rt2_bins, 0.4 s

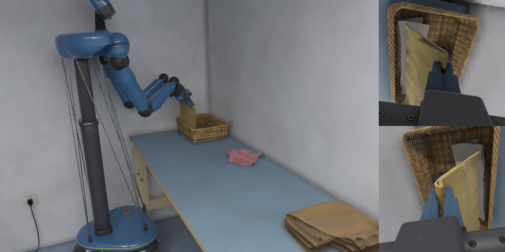R 612 -28 264, 56 -3 -83, -82 4 -56, 10. L 623 219 262, 56 -3 -83, 83 -4 56, 5. Base. Camera -343 -2194 788, 38 88 -28, 91 -41 -5

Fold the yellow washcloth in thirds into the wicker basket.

0 128 128 116 128 128 128 238 128 128 116 128 128 128 244 128 128 128
